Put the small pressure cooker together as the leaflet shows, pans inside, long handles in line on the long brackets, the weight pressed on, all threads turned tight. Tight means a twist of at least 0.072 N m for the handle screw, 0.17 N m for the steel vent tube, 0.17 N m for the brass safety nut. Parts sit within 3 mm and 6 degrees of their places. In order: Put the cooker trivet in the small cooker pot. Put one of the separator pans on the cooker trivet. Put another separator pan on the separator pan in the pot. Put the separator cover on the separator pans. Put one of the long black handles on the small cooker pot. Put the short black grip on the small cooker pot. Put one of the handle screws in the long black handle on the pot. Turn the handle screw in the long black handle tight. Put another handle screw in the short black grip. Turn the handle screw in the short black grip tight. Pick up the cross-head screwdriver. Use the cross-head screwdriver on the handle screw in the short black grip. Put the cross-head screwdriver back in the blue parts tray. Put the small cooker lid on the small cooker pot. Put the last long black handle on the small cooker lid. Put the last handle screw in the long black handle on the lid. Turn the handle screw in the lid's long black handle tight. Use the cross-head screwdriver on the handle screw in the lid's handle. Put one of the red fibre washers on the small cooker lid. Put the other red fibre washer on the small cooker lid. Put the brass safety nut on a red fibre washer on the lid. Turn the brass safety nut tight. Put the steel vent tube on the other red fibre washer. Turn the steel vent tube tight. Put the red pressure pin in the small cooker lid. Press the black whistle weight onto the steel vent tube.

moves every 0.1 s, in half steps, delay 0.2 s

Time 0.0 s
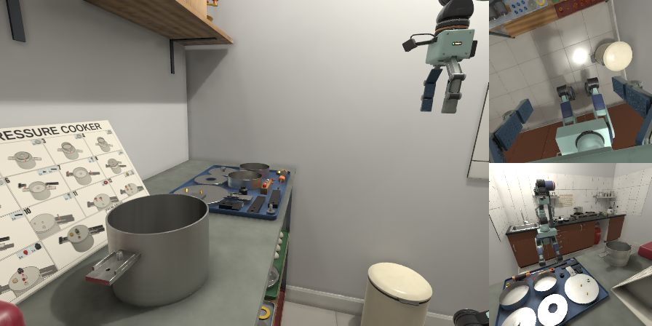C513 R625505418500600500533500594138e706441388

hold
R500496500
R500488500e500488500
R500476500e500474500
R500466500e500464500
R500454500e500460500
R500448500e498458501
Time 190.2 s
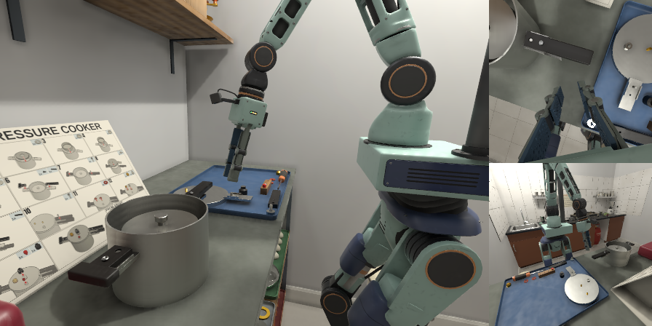C513 R499545417476597490463501593031e566406433

R553518612496468508500e550518590
R555518615496466508500e557526597
R556520612496468508500
R557520614496468508500
R556520612495468506500
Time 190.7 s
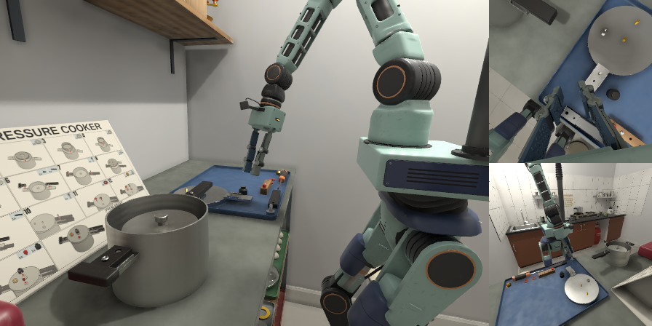C513 R515551450473594477435500576031e581412459

R556520612496468505500
R557520614496468505500
R556520609493468505500
R556520609492468503500
R555520610494468502500
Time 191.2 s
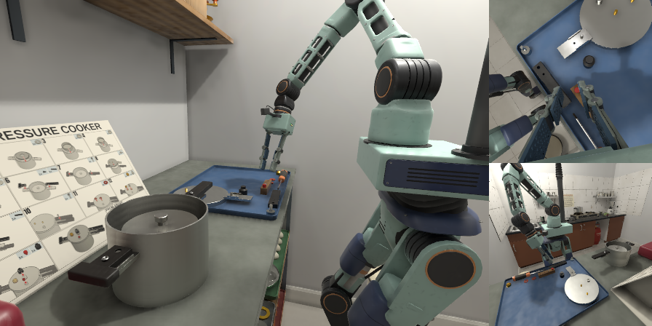C513 R529555477476591465417500555031e598428479

R553520604495470503500
R550520597495472503500
R534522567496480501500
R518522536497490499500
R505516514
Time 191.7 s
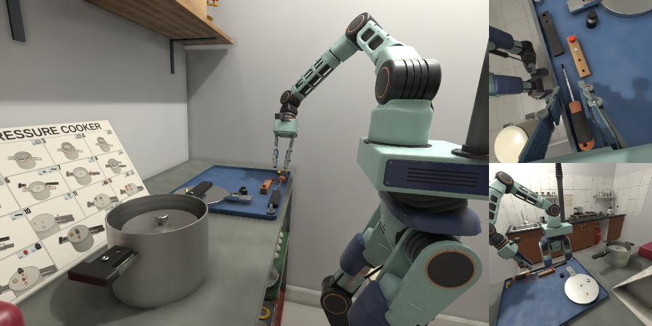C513 R543560505485587453405500530031e603446492

hold
R497502499
hold
hold
hold
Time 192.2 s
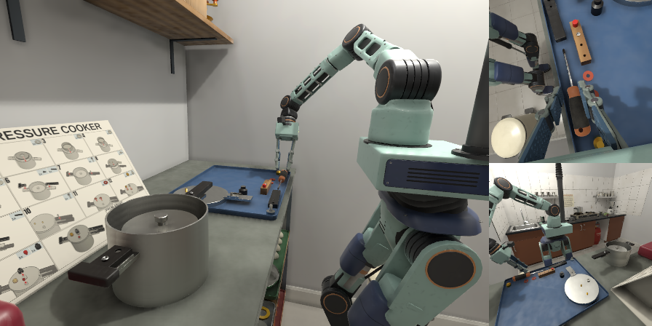C513 R545563508486586452404500527031e602449493

R498506497
R495514493
R493524493
R494528495
R498524497
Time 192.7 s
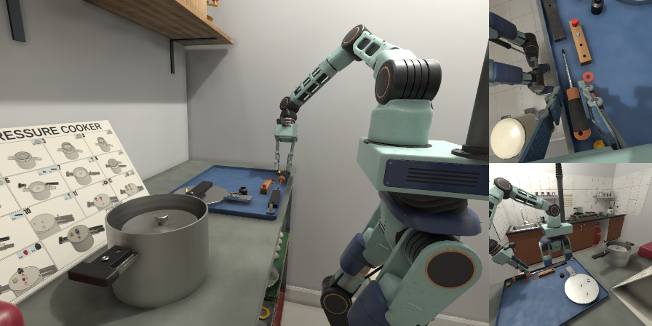C513 R544566507486586452404500527031e601450494

R500518500
R500510500
R500504500
hold
hold
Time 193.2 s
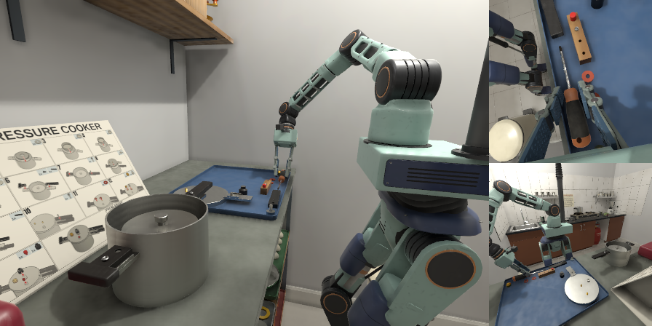C513 R543570507486586452404500527031e601453495

R500502500
R500506500
R500508500
R498508501
R498508501
R496508501
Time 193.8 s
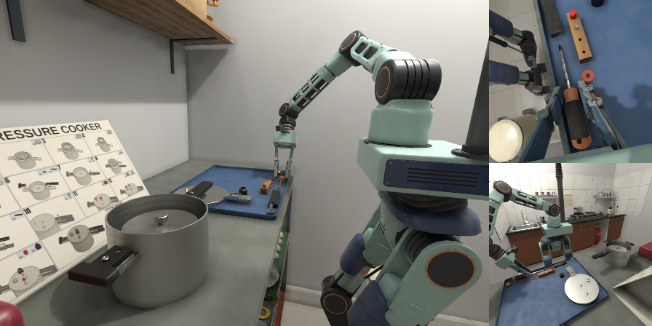C513 R543572507486586452404500527031e600454496

R497508499
R497508499
R500506500
R500504500
hold
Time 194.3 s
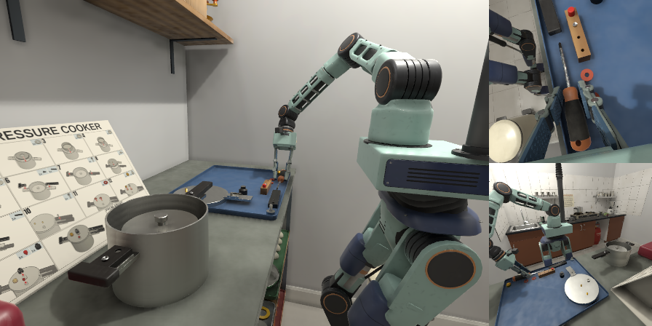C513 R543574507486586452404500527031e600455496

hold
hold
R500500500502500499469
hold
hold
hold
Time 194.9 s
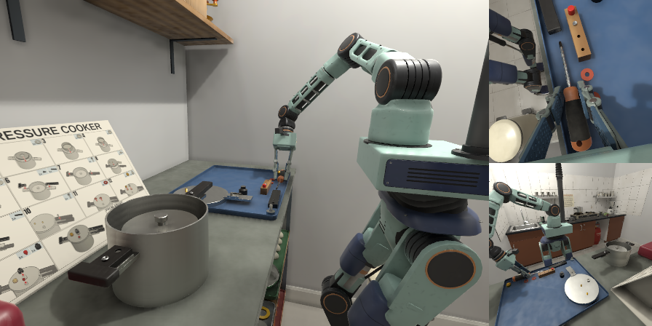C513 R543574507487587452404500527027e600455496

hold
hold
R500486500
R499470498
R494450492503496501500
R485434481506492498500
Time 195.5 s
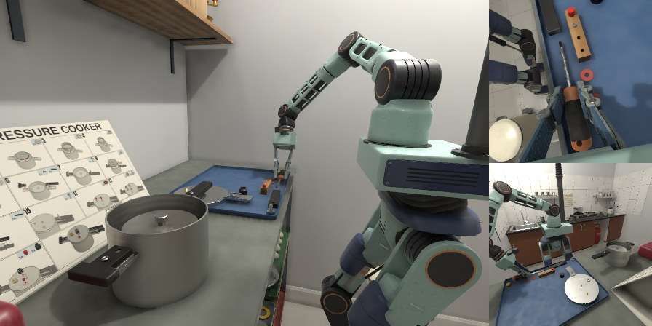C513 R543571507487587452404500527026e600453495

R463432457517486496500
R442442433527478493500
R433450417533474494500
R434452415534474496500
R435452414533472499500
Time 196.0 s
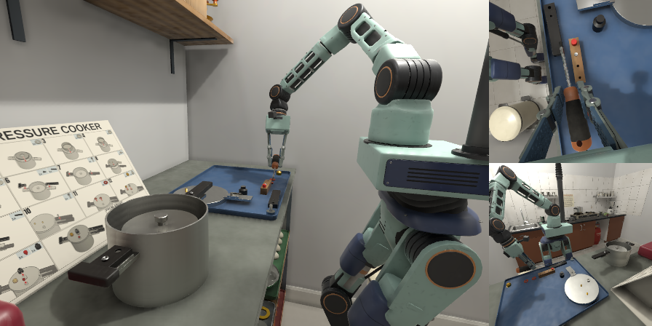C513 R530554491497596472400500510026e590431482

R434454412532472500500
R435456409533474502500
R439456408531474503500
R442458409531474506500
R439458406532472507500
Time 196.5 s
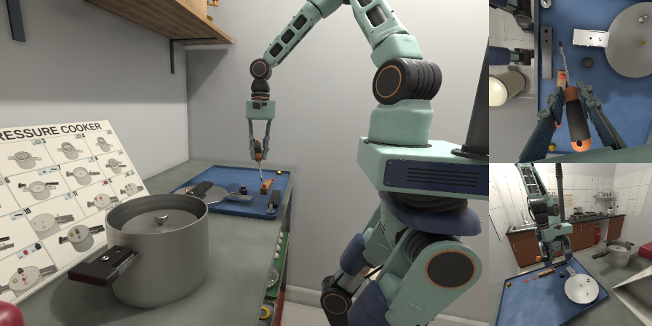C513 R514543469500600500401500487026e575412456

R442458402533472509500
R447460403531474510500
R447462403531474513500
R449462402531474513500
R450460401529474514500e485498450
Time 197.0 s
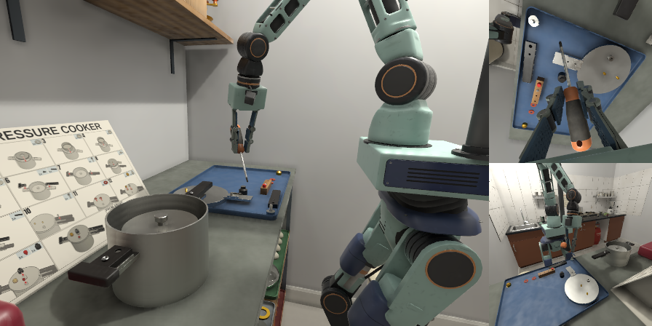C513 R498532443487594530408500461026e569405431

R452456399530472518500e483502458
R454456403528472519500e480502458
R457458403526472521500e474508459
R458466400526472523500e465514461
R459474399527472525500
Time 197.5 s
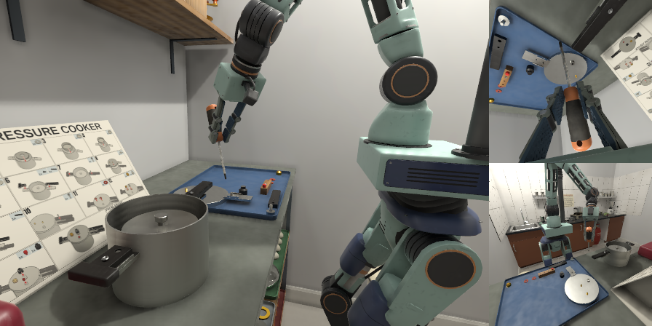C513 R485520416462579549421500439026e564405418

R463484404524472525500
R466492412520474522500
R477506443514484517500
R491518477506492508500
R498516497
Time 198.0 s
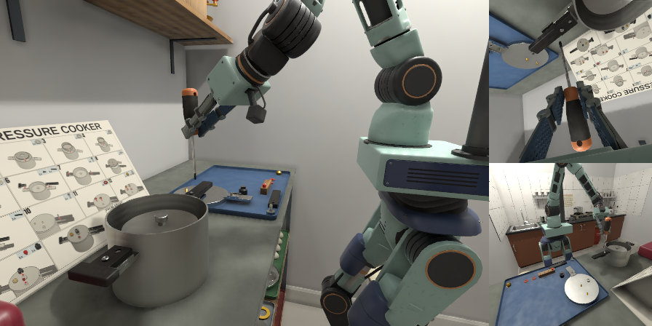C513 R475516393437557552437500423026e550412407

R501506502
hold
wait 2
R501502502502498499500
R501506502502494499500
R499510503500488500500
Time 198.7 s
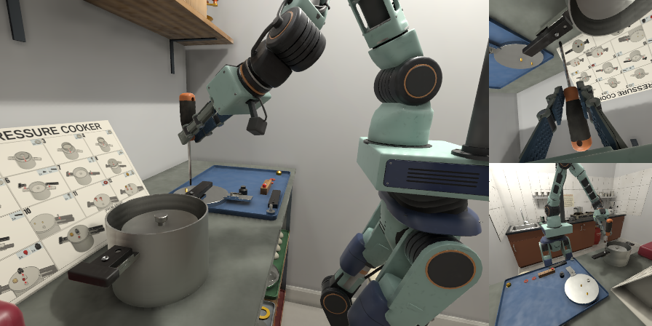C513 R475519392435557551439500421026e549413406

R501514504500484500500
R502512503502486499500
R501508502502490499500
hold
hold
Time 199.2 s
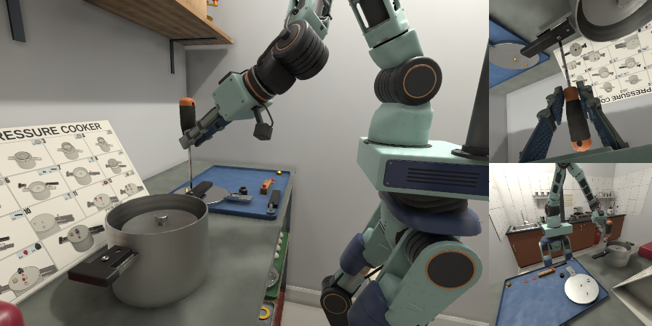C513 R475521393430557543448501415026e550412408

hold
R502502499
R503504501
R501506502
R500508500
R499508498
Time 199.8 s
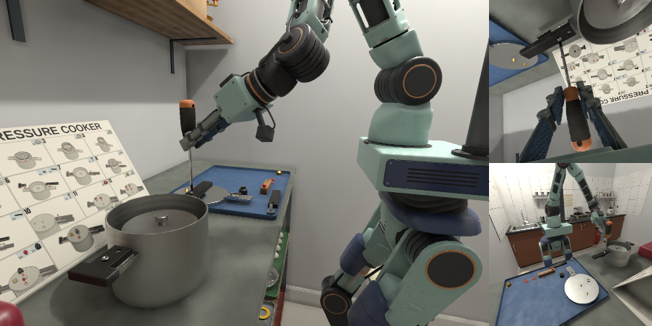C513 R476522393430557543448501414026e549412408

R499508498
hold
R500500500500500500500
hold
hold
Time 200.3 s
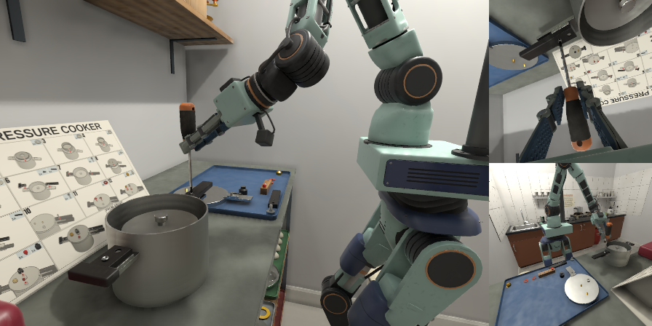C513 R475523393430556543448502414026e548413407

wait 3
R503500501
R503502501
R500502500500510500500
R499502498499520498500
R498502497501524497500
R499502498500524500500
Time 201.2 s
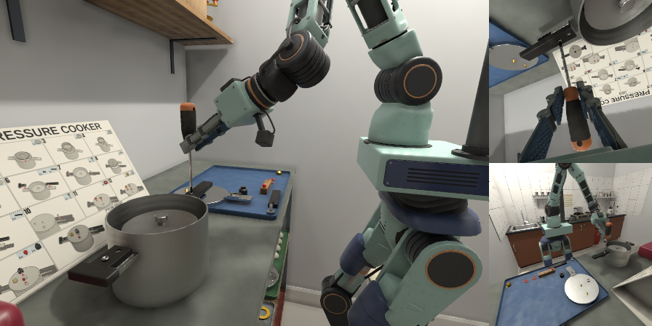C513 R475523393432556547444501417026e546415406

R499502498500524500500
R500502500500524500500
R500502500500522500500
R500502500500522500500
R497502499500524500500
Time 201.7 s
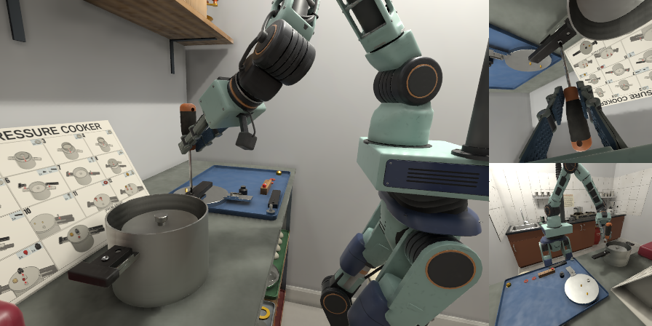C513 R475524392445556562426501433026e539421401

R497502499499524498500
R497502499499524498500
R500502500500522500500
R500502500500514500500
hold
